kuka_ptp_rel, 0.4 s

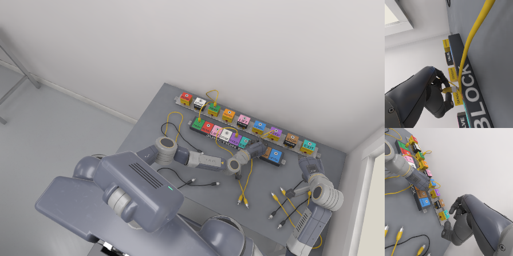R joints 80 55 -54 99 71 -79 -39, 492 -402 228, 29 -11 -95, 81 56 18, 10, tips 18 29 106, 17 65 108, 6 44 74, -10 40 66, -22 39 60. L joints -22 56 -84 41 -32 -44 42, 630 -194 62, 88 24 -41, -34 92 -18, 2, tips 14 -34 106, 19 -58 108, 6 -45 63, -10 -43 55, -22 -42 51. Torso joints 641. Base. Camera -15 -200 1236, 42 24 -87, 45 -89 -3

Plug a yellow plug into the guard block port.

R: PTP_REL {A1 -0.11, A2 0.04, A3 -0.02, A4 -0.11, A5 -0.04, A6 0.04, A7 0.02}
R: GRIP(10.4)
L: PTP_REL {A1 -0.61, A2 -0.32, A3 -0.05, A4 -1.38, A5 -0.89, A6 0.50, A7 1.35}
L: GRIP(0.0)
L: SET_thumb({thumb_x 0.3, thumb_y -2.5, thumb_z -0.9})
L: SET_index({index_x 0.1, index_y 1.5, index_z -1.4})
